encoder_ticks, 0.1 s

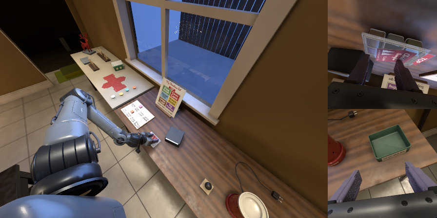R joints -31 95 -31 129 21 -36 -98, 371 -400 137, 71 -1 -71, -1 -100 0, 94. L joints -17 80 -54 118 30 -35 81, 323 414 46, 67 8 -74, -21 97 -9, 54. Torso joints 490. Base. Head 59 51. Camera 199 66 838, 33 55 -77, 86 -51 0
1690,3124,1698,3513,2291,1635,929,94,1857,2962,1431,3395,2384,1653,2965,54,490,0,0,2048,2720,2623

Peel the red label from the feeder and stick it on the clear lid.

1689,3127,1697,3513,2293,1636,931,94,1857,2958,1431,3392,2379,1657,2969,54,489,0,0,2048,2720,2623
